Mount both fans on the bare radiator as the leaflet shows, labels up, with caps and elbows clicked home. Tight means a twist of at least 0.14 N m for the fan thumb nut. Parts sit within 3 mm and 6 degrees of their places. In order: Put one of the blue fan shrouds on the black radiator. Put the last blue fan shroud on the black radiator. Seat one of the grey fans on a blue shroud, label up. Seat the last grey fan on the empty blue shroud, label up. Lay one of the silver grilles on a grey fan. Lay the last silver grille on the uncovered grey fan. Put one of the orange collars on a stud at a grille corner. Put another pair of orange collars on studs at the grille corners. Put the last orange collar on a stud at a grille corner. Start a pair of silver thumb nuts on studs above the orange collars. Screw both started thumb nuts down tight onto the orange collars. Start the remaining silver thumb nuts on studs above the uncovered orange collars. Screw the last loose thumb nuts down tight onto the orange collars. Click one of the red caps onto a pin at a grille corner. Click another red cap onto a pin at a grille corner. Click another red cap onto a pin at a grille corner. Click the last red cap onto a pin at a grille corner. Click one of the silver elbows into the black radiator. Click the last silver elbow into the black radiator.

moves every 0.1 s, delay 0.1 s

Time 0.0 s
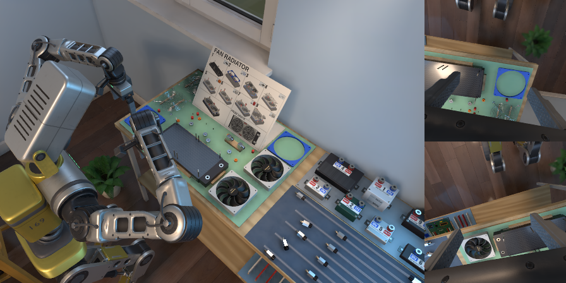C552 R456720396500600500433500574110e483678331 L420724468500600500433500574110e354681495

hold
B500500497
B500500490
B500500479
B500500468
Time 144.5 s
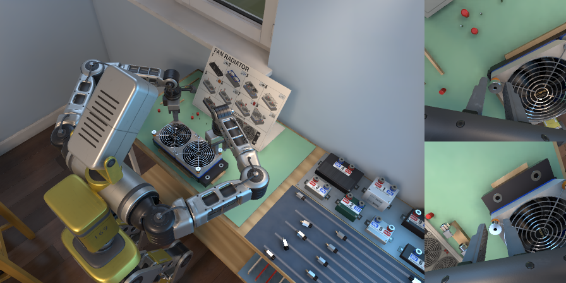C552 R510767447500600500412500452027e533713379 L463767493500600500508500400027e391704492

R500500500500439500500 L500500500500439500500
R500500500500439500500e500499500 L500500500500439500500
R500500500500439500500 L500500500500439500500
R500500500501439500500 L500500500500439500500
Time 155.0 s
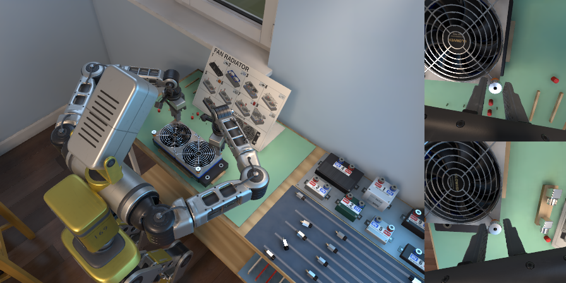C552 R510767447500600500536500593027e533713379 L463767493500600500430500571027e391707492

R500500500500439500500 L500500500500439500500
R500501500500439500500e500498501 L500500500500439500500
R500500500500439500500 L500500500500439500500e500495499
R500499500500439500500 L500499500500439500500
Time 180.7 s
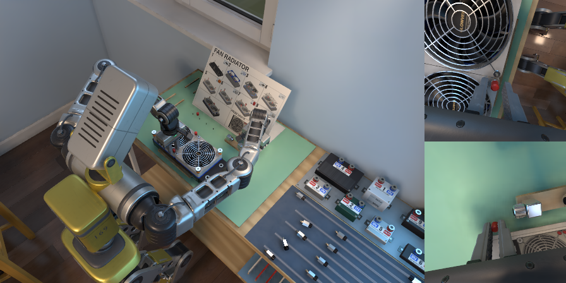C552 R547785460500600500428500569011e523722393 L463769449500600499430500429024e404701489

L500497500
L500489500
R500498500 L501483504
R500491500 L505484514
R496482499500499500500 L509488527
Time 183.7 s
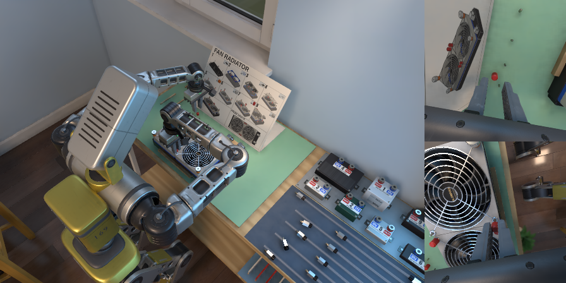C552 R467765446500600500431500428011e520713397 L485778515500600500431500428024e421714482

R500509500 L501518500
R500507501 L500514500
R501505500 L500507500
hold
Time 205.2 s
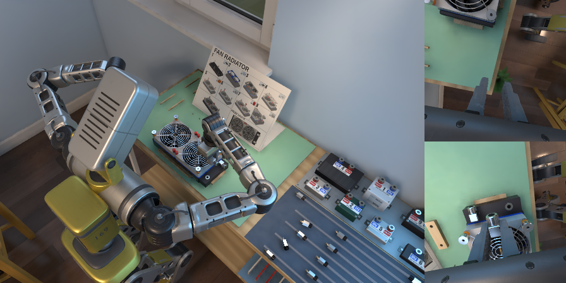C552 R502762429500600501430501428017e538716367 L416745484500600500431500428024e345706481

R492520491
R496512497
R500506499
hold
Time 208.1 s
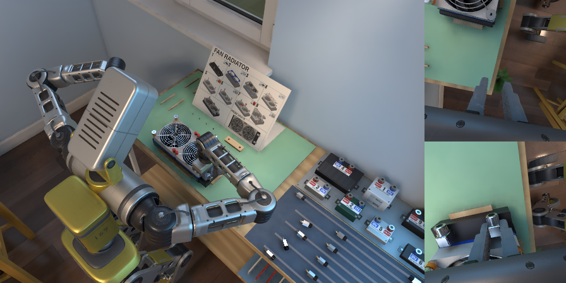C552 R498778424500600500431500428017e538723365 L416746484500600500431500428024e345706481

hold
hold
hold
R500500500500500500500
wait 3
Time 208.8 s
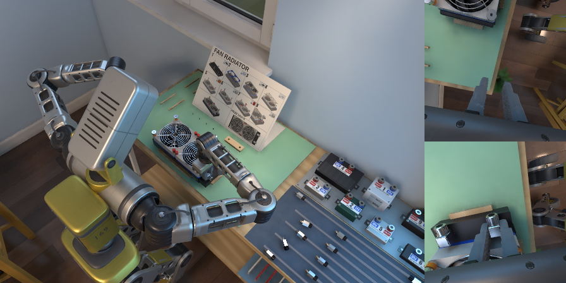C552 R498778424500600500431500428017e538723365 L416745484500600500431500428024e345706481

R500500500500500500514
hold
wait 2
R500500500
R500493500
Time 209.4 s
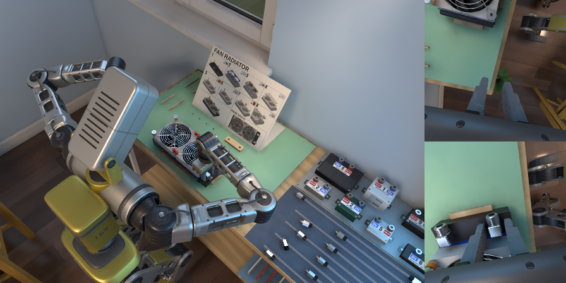C552 R498778424500600500431500428031e538723365 L416745484500600500431500428024e345706481

R500484499
R501475494
R502469487
R505462474
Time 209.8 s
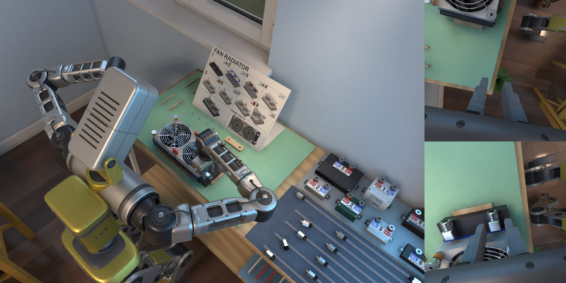C552 R498773424500600500431500428031e539721364 L416745484500600500431500428024e345706481

R508457463
R508458459
R507462461
R506471470
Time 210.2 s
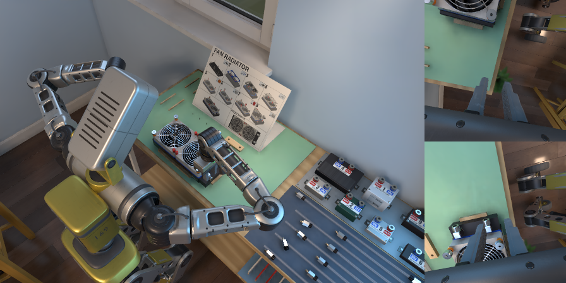C552 R500754410500600501431501428031e542713352 L416745484500600500431500428024e345706481

R504481480
R502491490
hold
R500499500
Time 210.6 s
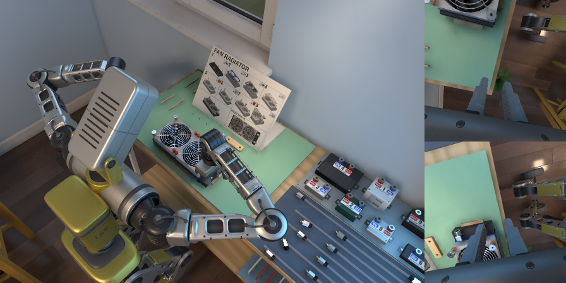C552 R502746401500600501431501428031e542709343 L416745484500600500431500428024e345706481

hold
R500500500
hold
hold
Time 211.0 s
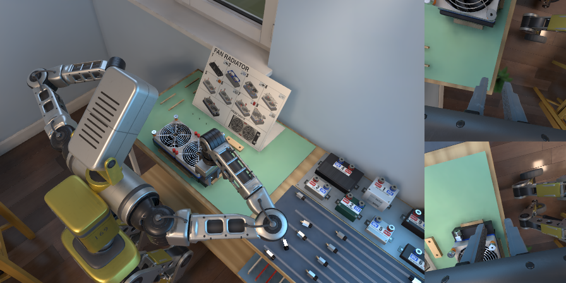C552 R502745400500600500431500428031e542709343 L416745484500600500431500428024e345706481

hold
hold
hold
hold
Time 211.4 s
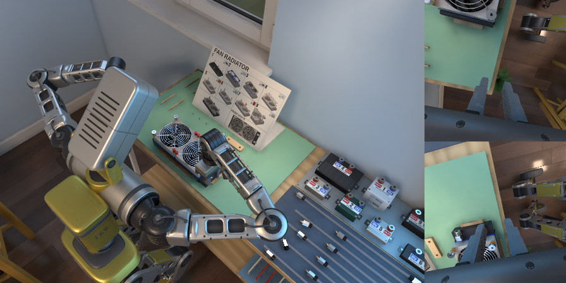C552 R502745400500600500431500428031e542709343 L416745484500600500431500428024e345706481

hold
hold
hold
hold
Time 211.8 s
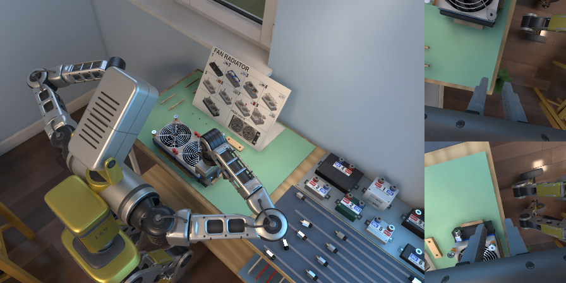C552 R502745400500600500431500428031e542709343 L416745484500600500431500428024e345706481

done
